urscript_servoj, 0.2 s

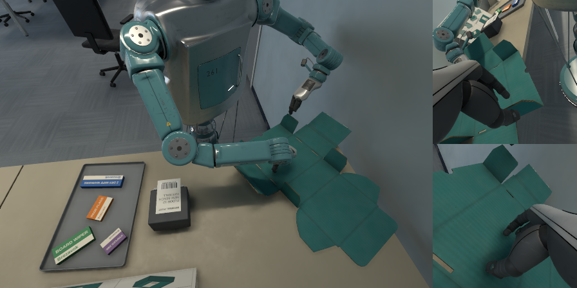R joints 58 16 -70 78 74 -58 -39, 469 23 797, 1 0 -100, 4 100 0, 36, tips 15 13 125, 15 85 125, 6 44 67. L joints 24 62 -28 121 91 -70 -47, 353 229 886, -2 -3 -100, -10 99 -3, 15, tips 15 -26 125, 15 -68 126, 6 -44 75. Torso joints 299. Base. Camera 622 -446 1464, -47 41 -78, 66 75 0
servoj([1.0200, 0.2792, -1.2216, 1.3548, 1.2905, -1.0078, -0.6812]) # right
rq_move(158) # right
set_thumb([0.015, 0.013, 0.125]) # right
set_index([0.015, 0.085, 0.125]) # right
set_middle([0.006, 0.044, 0.067]) # right
servoj([0.4190, 1.0843, -0.4807, 2.1171, 1.5905, -1.2190, -0.8191]) # left
rq_move(216) # left
set_thumb([0.015, -0.026, 0.125]) # left
set_index([0.015, -0.068, 0.126]) # left
set_middle([0.006, -0.044, 0.075]) # left
set_torso([0.299])
set_base([0.000, 0.000, 0.0000])

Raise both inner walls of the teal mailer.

servoj([1.0119, 0.2714, -1.2379, 1.3234, 1.2738, -1.0079, -0.6866]) # right
rq_move(138) # right
set_thumb([0.015, 0.007, 0.125]) # right
set_index([0.015, 0.087, 0.126]) # right
set_middle([0.006, 0.044, 0.066]) # right
servoj([0.4632, 1.0371, -0.5346, 2.1121, 1.5731, -1.2915, -0.9195]) # left
rq_move(220) # left
set_index([0.015, -0.067, 0.126]) # left
set_base([0.000, 0.000, -0.0002])
